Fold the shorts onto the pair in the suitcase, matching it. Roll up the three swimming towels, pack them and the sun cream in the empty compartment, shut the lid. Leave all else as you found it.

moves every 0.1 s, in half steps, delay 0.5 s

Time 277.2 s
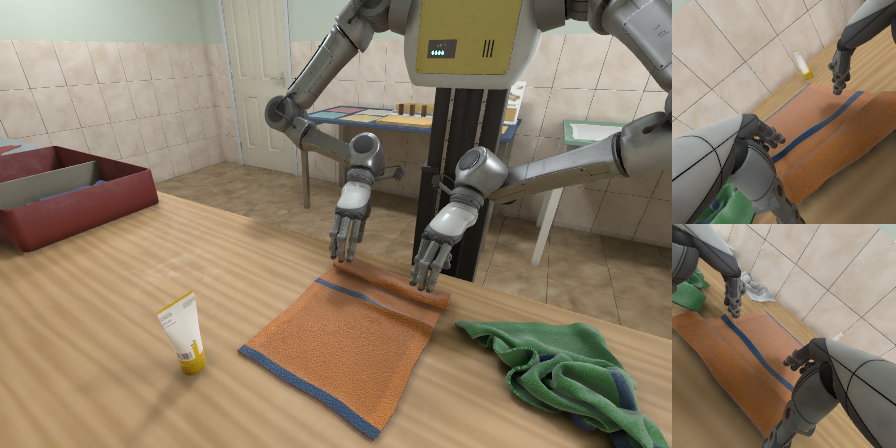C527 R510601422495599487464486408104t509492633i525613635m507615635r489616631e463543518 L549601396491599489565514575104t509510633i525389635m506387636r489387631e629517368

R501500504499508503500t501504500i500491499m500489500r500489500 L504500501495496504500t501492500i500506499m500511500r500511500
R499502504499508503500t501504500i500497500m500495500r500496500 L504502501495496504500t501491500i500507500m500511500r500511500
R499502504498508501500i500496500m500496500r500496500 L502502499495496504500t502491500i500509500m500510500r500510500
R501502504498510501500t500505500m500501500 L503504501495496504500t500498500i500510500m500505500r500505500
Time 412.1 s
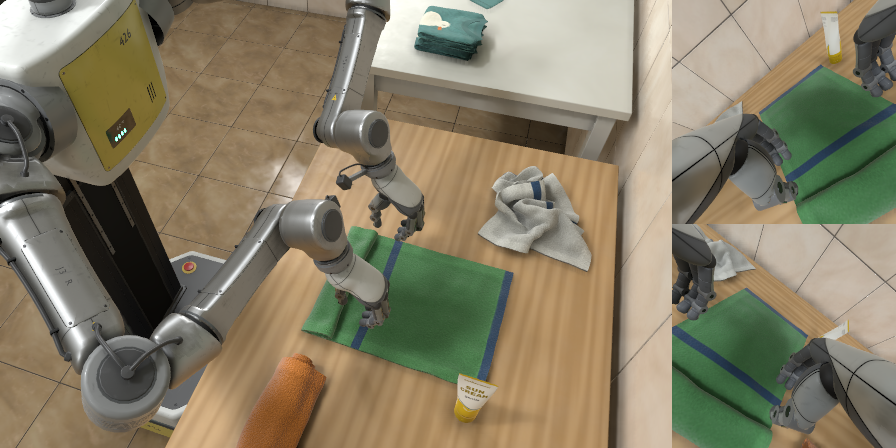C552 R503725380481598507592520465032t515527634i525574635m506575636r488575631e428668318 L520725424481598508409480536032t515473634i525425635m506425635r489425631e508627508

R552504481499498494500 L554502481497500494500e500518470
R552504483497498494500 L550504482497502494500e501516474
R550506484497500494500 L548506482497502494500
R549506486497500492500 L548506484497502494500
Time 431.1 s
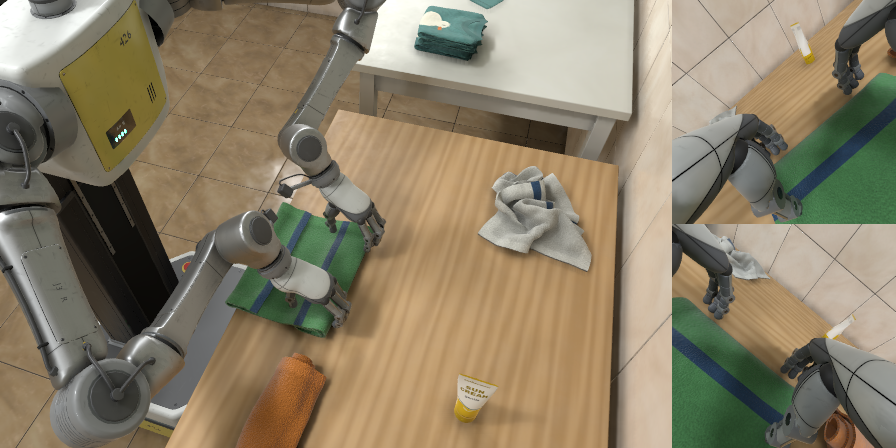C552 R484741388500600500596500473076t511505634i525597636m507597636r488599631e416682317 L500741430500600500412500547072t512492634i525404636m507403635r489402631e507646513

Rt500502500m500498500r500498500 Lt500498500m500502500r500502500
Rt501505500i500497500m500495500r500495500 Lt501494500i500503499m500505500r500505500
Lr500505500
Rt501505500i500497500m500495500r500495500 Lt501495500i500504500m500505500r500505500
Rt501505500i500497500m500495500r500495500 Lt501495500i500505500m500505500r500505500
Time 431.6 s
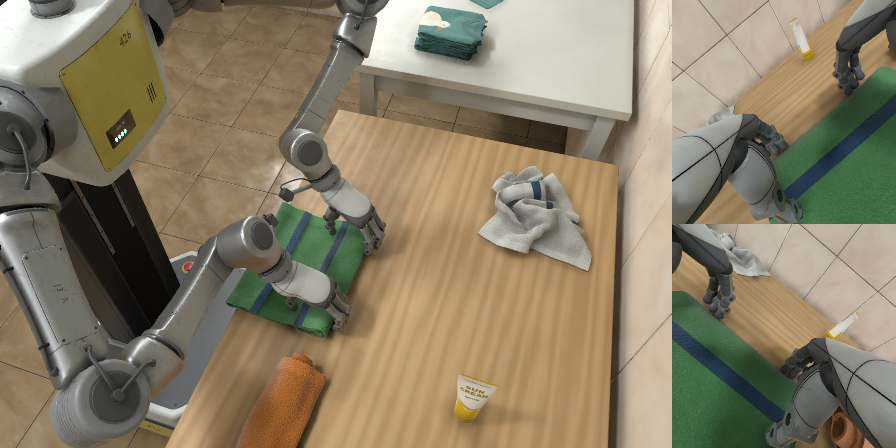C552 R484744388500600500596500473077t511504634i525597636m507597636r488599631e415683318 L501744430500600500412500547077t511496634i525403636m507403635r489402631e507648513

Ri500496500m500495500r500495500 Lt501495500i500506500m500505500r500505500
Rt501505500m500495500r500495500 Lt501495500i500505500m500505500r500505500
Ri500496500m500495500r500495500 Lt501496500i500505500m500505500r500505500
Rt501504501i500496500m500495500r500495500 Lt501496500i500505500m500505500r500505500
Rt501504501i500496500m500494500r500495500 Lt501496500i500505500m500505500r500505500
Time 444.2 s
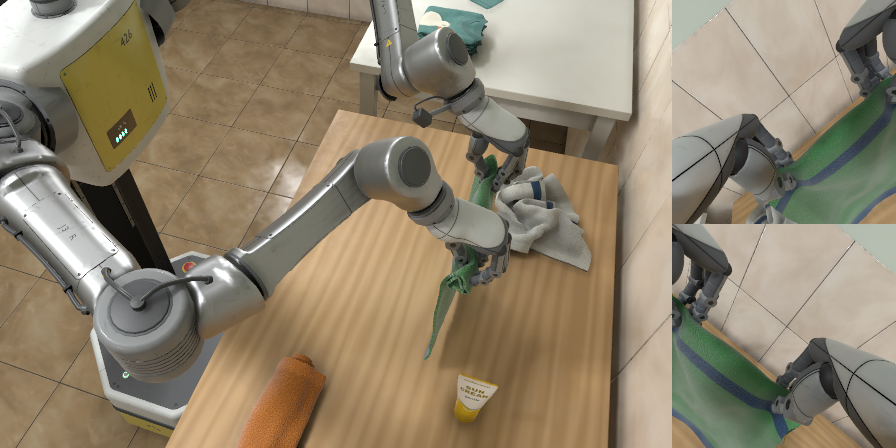C552 R547677367510599497597490477006t516534635i526556636m501557637r488552632e443640324 L562677410509599496410510542005t516466634i526445636m507444638r489447632e503602504

R508524497t507547476 L508524499t506455478
R488528503t507547476 L489528505t506455478
R465530512t507547476 L465532512t506455478
R454530516t507547476e482518484 L454532516t506455478e504516516
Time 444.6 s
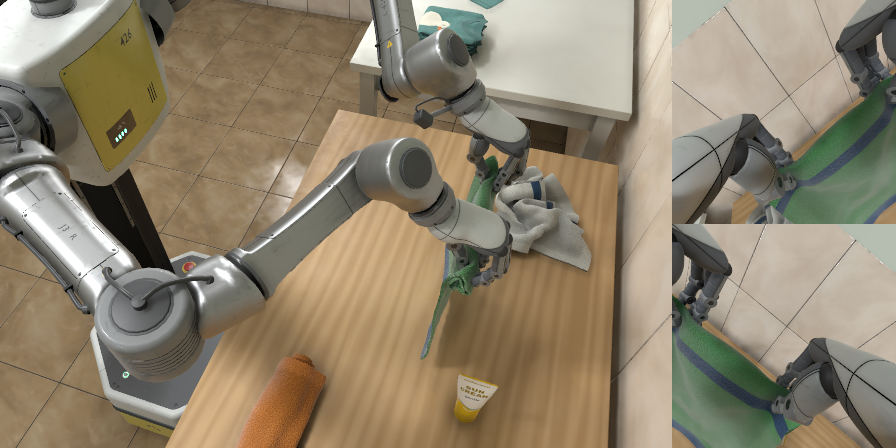C552 R548678367510599498597490478006t516534635i526556636m501557637r488552632e443640324 L562678410509599496410510542005t516466634i526445636m507444638r489447632e503603504

R452532516t507547476 L452532518t506455478e504516514
R454532516500498502500t507547476 L454532518500500502500t506455478e504516514
R456532516t507547476 L456532516t506455478e503516512
R456530516500500502500t507547476 L456530516500500502500t506455478
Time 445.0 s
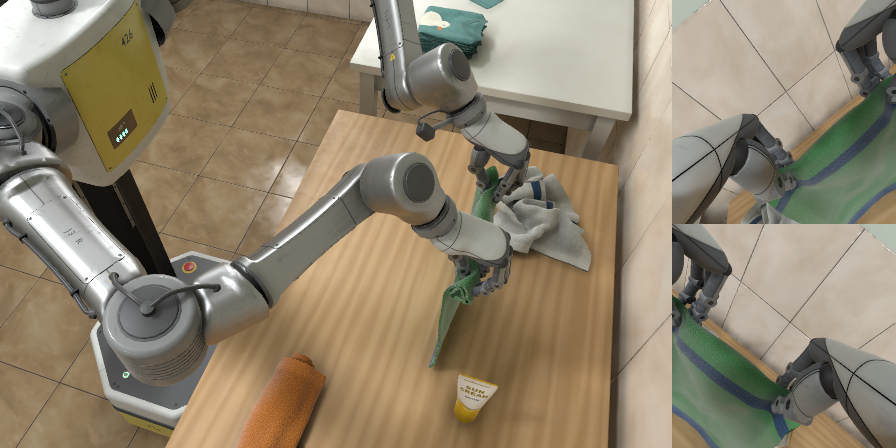C552 R548684367510599497597490478006t516534635i526556636m501557637r488552632e444644324 L562684410509599496410510542005t516466634i526445636m507444638r489447632e505607503

R454530516500500502500t507547476 L456530516t506455478
R456532516t507547476 L456530516500500502500t506455478
R458534515500500502500t507547476 L456534516t506455478
R459536513t507547476 L460536515502500502500t506455478
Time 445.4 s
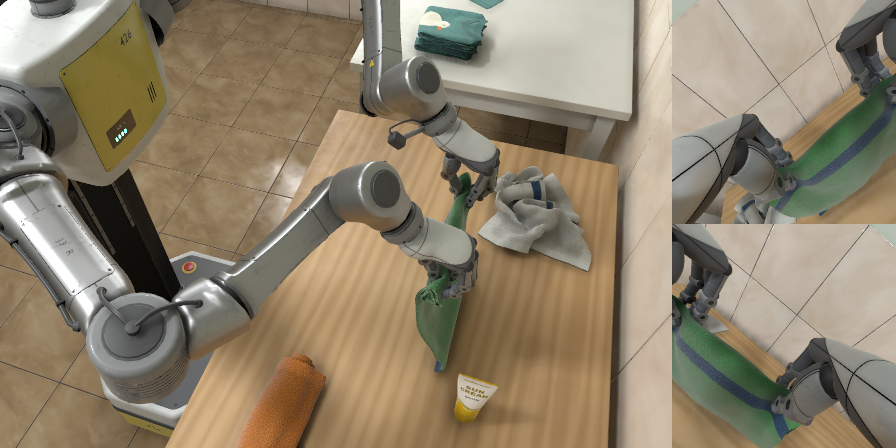C552 R537691371510599497597490478006t516535635i526556636m501558637r488552632e439648320 L552691413509599496410510542005t516466634i526445636m507444638r489447632e505610508

R459536513500500502500t507548476 L460538515t506455478e504522501
R459536513t507548476 L459538513500500502500t506455478e504524499
R461536513500500502500t507548476 L460538515500500502500t506455478e504528503
R461538513t507547476 L460538515t506455478e504530501
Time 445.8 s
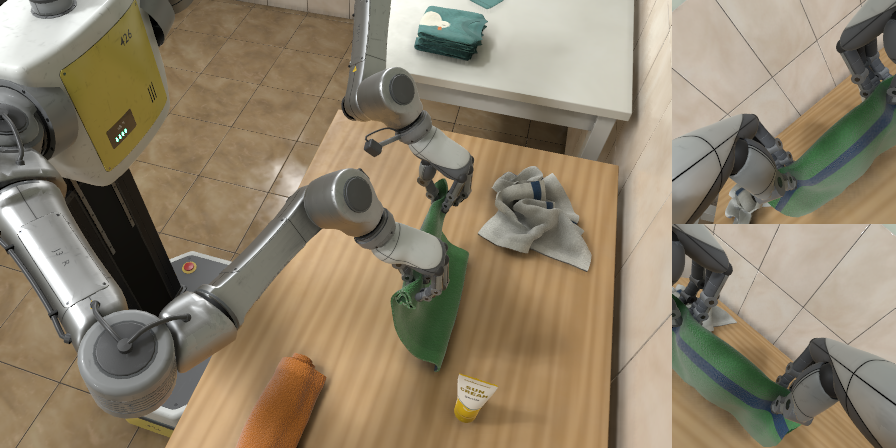C552 R528699374509600498597491478006t516534635i526556636m501557637r488552632e435653318 L543698417508600496410509542005t516466634i526445636m507444638r489447632e506614511

R460540515500498502500t507548476 L462538515500500502500t506455478
R461540513500498502500t507548476 L461540513t506455478
R461540513500500502500t507548476 L463540513500500502500t506455478
R461538513t507548476e488524500 L462540515t506455478
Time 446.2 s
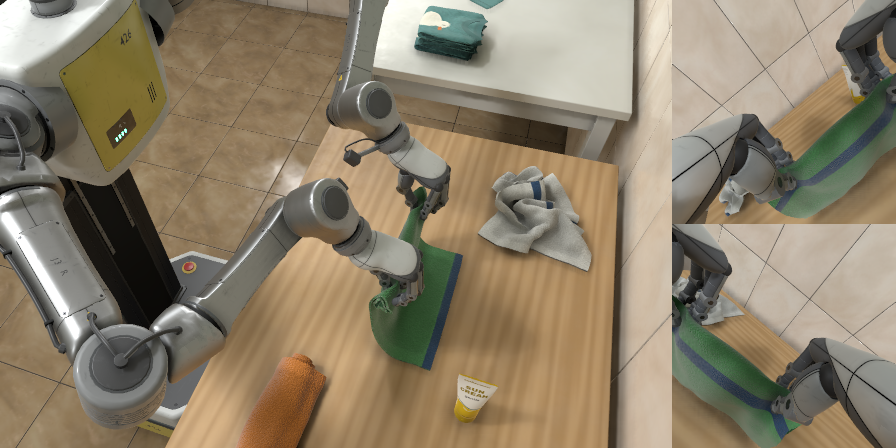C552 R519707377508600498597492478006t516534635i526556636m501557637r488552632e431658317 L534707420507600497410508542005t516466634i526445636m507444638r489447632e507619513

R461538513500500502500t507548475 L462540515502500502500t506455478
R461540513t507548475 L462538515t506455478e501530496
R463538513500500502500t507548475 L463536513500500502500t506455478e501526496
R461538513501500504500t507548475 L463540513501500504500t506455478
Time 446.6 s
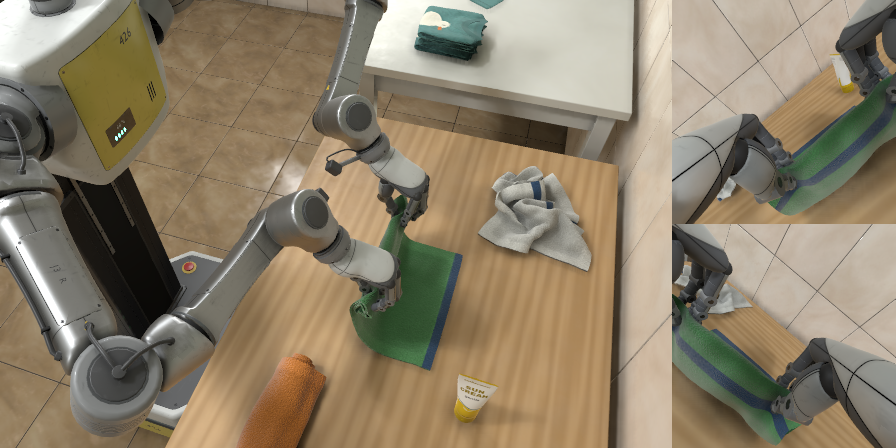C552 R511716379507600498597493478006t516535635i526556636m501557637r488552632e427664316 L526716422506600497410507542005t516466634i526445636m507444638r489447632e508626514

R461540513501498506500t507548475 L462540515503500506500t506455478
R463540513503498506500t507548475 L464538515503500506500t506455478
R463538513503500506500t507548475 L463538513502500504500t506455477
R467534512t507548475e491518505 L467536512502500504500t506455477e499528494
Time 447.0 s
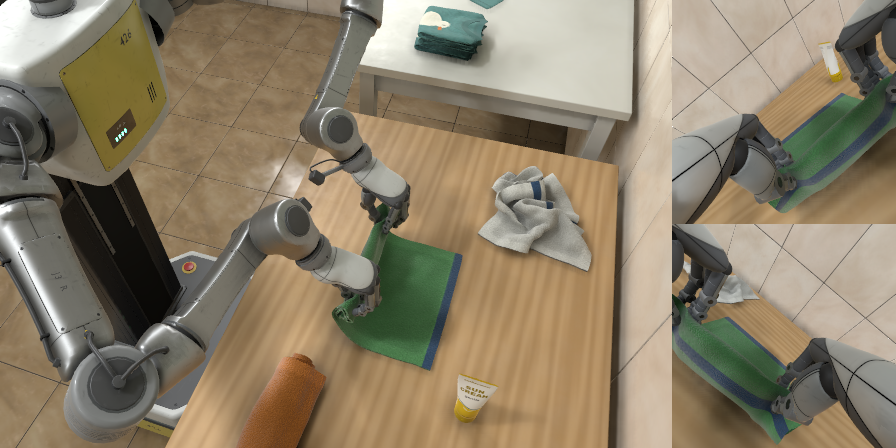C552 R503725382506600498597494478006t516534635i526556636m501557637r488552632e424671316 L517725425505600498410506542005t516466634i526445636m507444638r489447632e508633514

R473530509500500502500t507548475 L473528509t506455477e499520492
R481520506t507548475 L479522509t506455477
R485514506t507548475 L485514506t506455477
R490506503t507548475 L493506505t506455477
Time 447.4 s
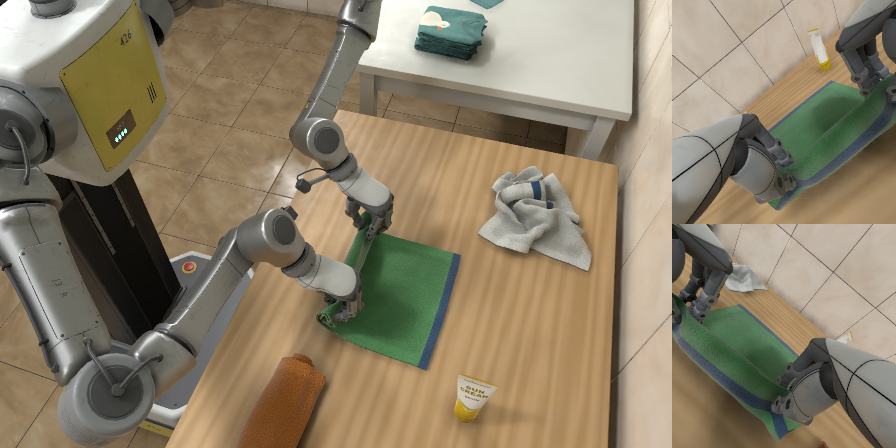C552 R495734385502600499598498478006t516534635i526556636m501557637r488552632e420677316 L509734428502600499409502542005t516466634i526446636m507445637r489447632e508640514

Rt507548475 Lt506455477
Rt507548475 L498500502t506455477
Rt507548475 Lt506455477
Rt507547476 Lt506455478
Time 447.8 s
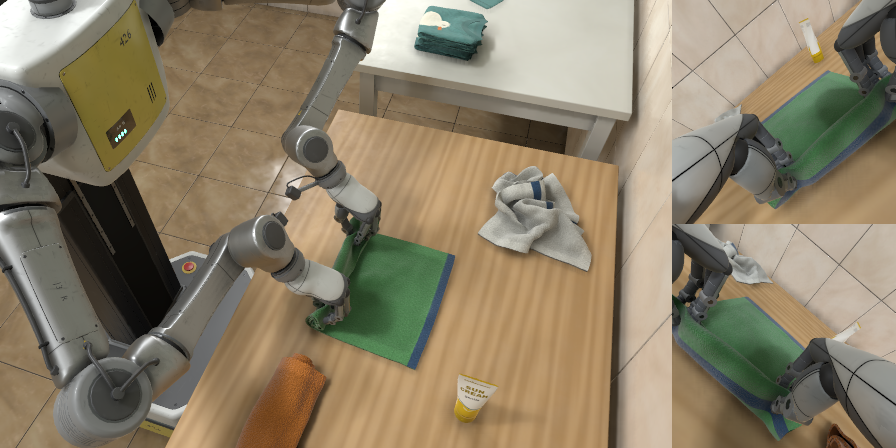C552 R490740387501600500597499478006t516534635i526556636m501557637r488552632e417681317 L504740430500600500409500542005t516466634i526446636m507445637r489447632e507646514

R498500500t504535485i496484493m505492495r500506501 Lt503468486i495514493m499506494r500493501
Rt499504497i500513501m504512499r499527503 L500500502t499497498i500486502m500480501r500473502
Rt496478499i500532500m502532500r499534501 Lt496522500i502465500m500463500r500462500
Rt495470499i496534498m502533498r501532499 Lt495529500i502465499m499470499r500473498
Rt495470499i497528496m502525498r501517497 L498500500t495530499i500473497m499483497
Rt498488499i498511498m502509498r501509498 Lt498512499i499490498m499493498r500493498
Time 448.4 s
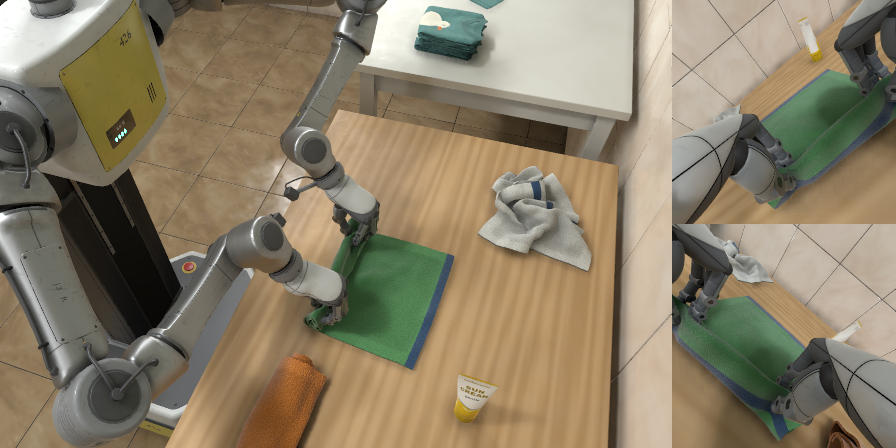C552 R489741387500600500597499478006t516534635i526556636m501557637r488552632e417682317 L504741430500600500409500542005t516466634i526445636m507445637r489447632e507647514

Rt500498500i500502500 Lt500502500m500496499
Rt500503500m500499500
R498500502 Li500501500
Rt500501500 Lt500499500
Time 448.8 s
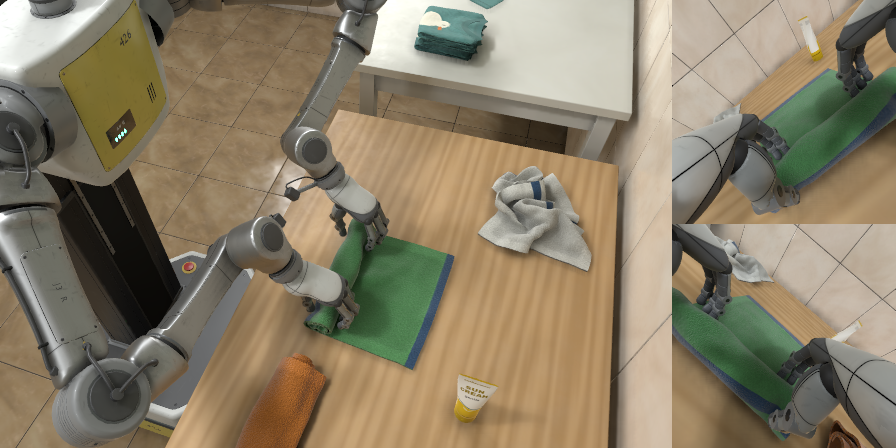C552 R489741387500600500597500478060t512513634i526588636m506590636r488589633e416682317 L504741430500600500409500542059t512486634i526411636m507411637r489412632e507647514

L498500500
R498500500
L498500502
R500500500 L498500502
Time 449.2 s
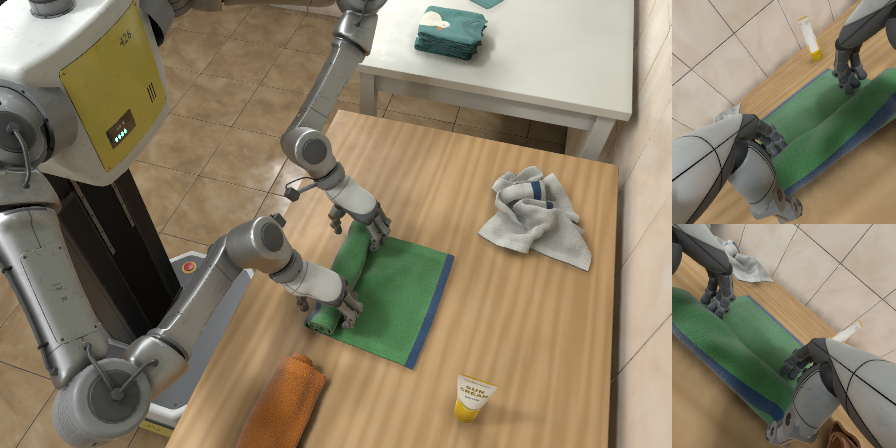C552 R489741387500600500598500478070t512508634i525594635m507594635r488594631e416682317 L504741430500600500409500542071t511493634i525406635m506406635r489406631e507647514

R500500500
R498500502 L498500500
R498500502 L498502500
R498500500
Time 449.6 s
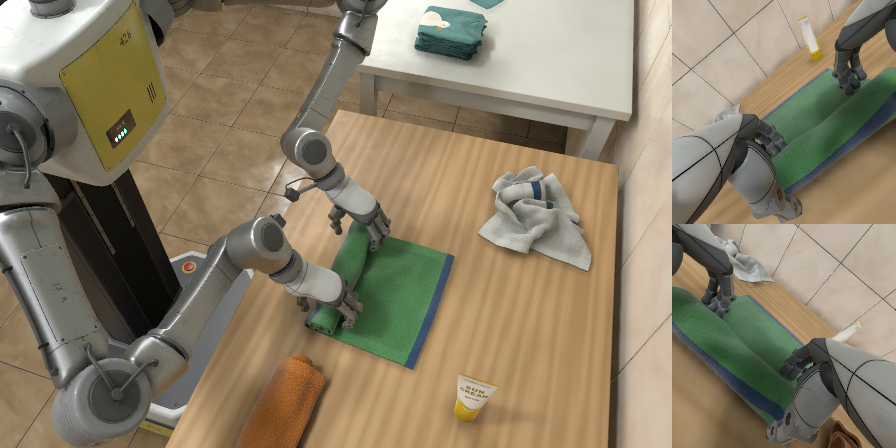C552 R489742387500600500598500478070t512508634i525594635m507594635r488594631e416682317 L504741430500600500409500542070t512492634i525406635m506406635r489406631e507647514

R498500500
R498500500
hold
hold
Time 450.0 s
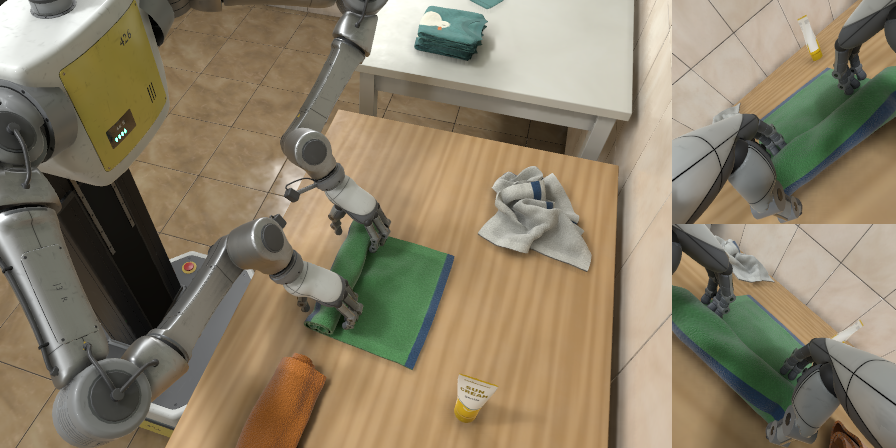C552 R489742387500600500598500478070t512508634i525594635m507594635r488594631e416682317 L504742430500600500409500542070t512492634i525406635m506406635r489406631e507648514

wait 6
R498490502 L498492500
R498480502 L498482502
R498470500 L500470502
R498462502 L498460502
R498458502 L498456500e502466502
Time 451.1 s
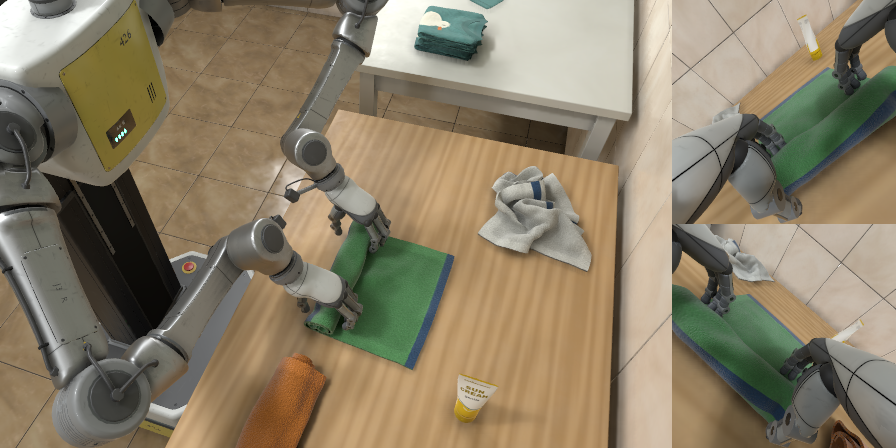C552 R489742387500600500598500478070t512508634i525594635m507594635r488594631e416682317 L504742430500600500409500542070t512492634i525406635m506406635r489406631e507648514

R498458502 L498458500e502464502
R500464500 L498466500e502472498
R498474500 L498476500e502480498
R498486500e508486497 L498486502
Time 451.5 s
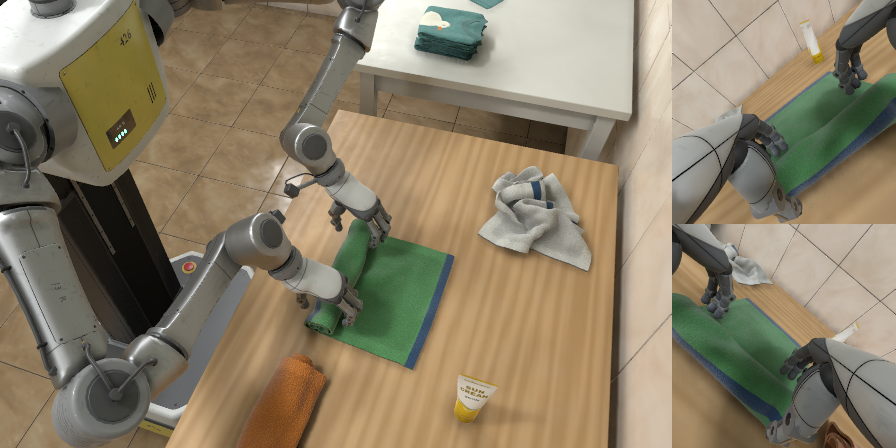C552 R489738387500600500597499478070t512508634i525594635m507594635r488594631e417681317 L504738430500600500409500542070t512492634i525406635m506406635r489406631e507645514

Re506488501
hold
hold
R508498497t500502500i500499500m500499500r500498500 L509498495t500499500i500503500m500501500r500502500
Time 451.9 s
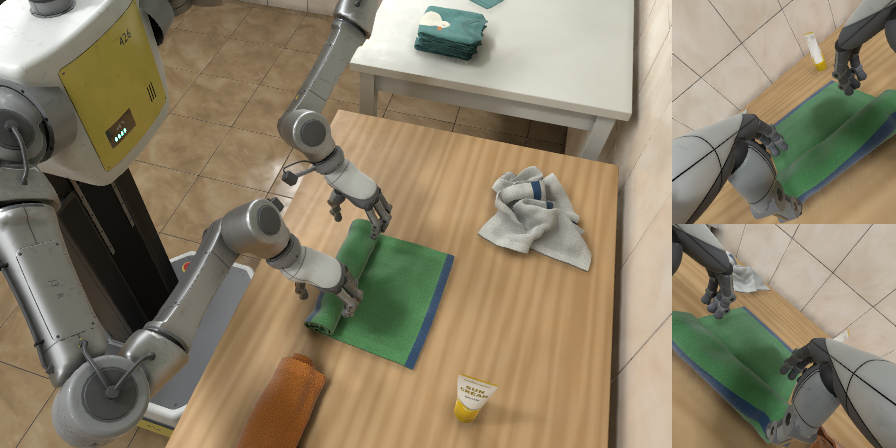C552 R489730387501600500598499478070t512508634i525594635m507594635r488594631e418676316 L504730430500600500409501542070t512492634i525406635m506406635r489406631e508638515

R519498492500502500500t501505500i500495500m500495500r500495500 L521498489t501495500i500506500m500505500r500505500
R532498486t501509500i500492500m500492500r500492500 L534498486t501492500i500509500m500508500r500508500
R542500483500502502500t502511500i500490500m500490500r500490500 L544500482500502500500t502490500i500510500m500510500r500510500
R550500480500504500500t502511500i500489500m500489500r500489500 L554500477t502489500i500511500m500511500r500511500e504492485
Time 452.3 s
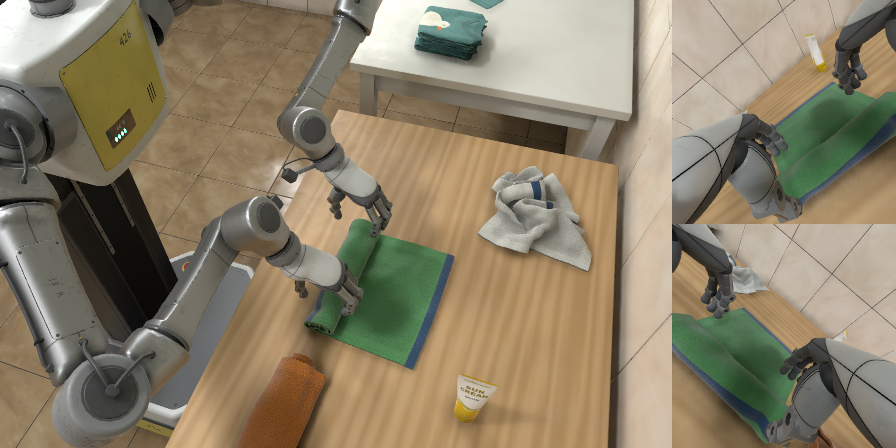C552 R489729387500600500598500478070t512508634i525594635m507594635r488594631e419675315 L504728430500600500409500542070t512492634i525406635m506406635r489406631e508637515

R556500477500504500500t502510500i500489500m500489500r500489500 L561502474t502490500i500510500m500511500r500511500e503490479
R555504475500504500500t500503500i500497500m500499500r500495500 L563502476500502500500t501492500i500504500m500505500r500505500
R554506477500504500500t501516497i499491498m500496499r500497500e522492511 L560504476t500498500i500503500m500504500r500504500
R550504482500504498500t500499500i500498500m500498500r500499500e522492513 L554504479t500498500m500502500
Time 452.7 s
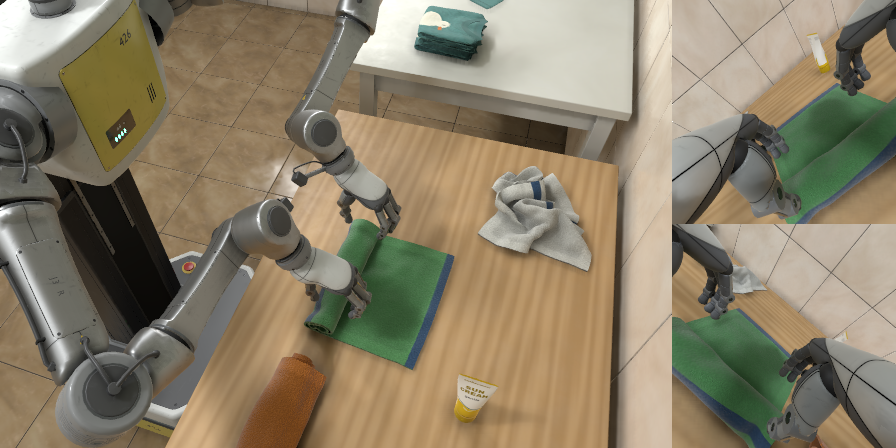C552 R494729384500600500597500477057t513514634i525588635m507588635r488588631e420674315 L510729427500600500410500543057t513486634i525414635m506412635r489412631e508636514

R546506482500504498500t500500501i500498500m500496500 L550506482498502500500t500495499i499504500m500503500
R542508483500504498500t500506499i500496500m500498500 L546508482t500500501i500500501m500501500
R538510485500504500500t502523494i499487497m500494499 L542510483t500498500i500501500m500501500
R534512486500506500500t500501500i500500501m499500500 L538512483500502498500t500501500i500499500m500499500
